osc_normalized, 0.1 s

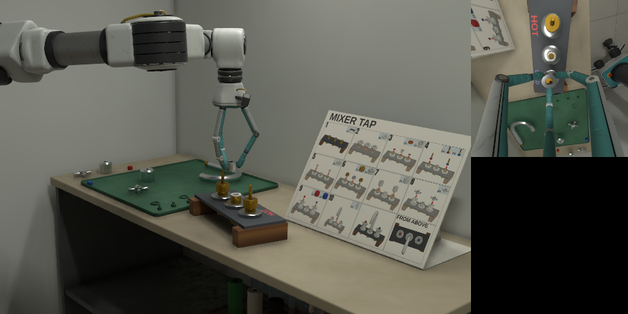R 391 -597 147, 0 0 -100, -30 95 -1, 28, tips 0 -21 198, 17 10 199, -18 10 199. Base. Camera -1182 -1189 571, 91 34 -24, 35 -94 1

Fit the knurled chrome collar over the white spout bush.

[-0.006, -0.005, -0.037, 0.009, 0.004, 0.010, 0.85, 0.000, 0.000, 0.000, 0.000, 0.000, 0.000, 0.000, 0.000, 0.000, 0.000, 0.000, 0.000]
